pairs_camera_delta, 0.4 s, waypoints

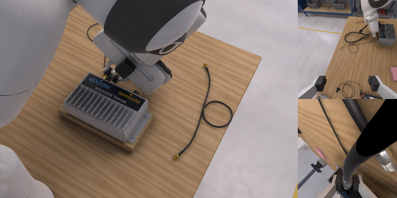R -93 -64 892, -71 50 50, 68 67 29, 19. L -336 -424 841, 72 48 50, -25 85 -47, 80. Camera 1553, 2 -56 -83

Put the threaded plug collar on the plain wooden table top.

R: position x=+5 y=-5 z=+6 rotation rx=-7.4 ry=+10.4 rz=-9.8 grip=-19 | L: position x=+0 y=+0 z=+0
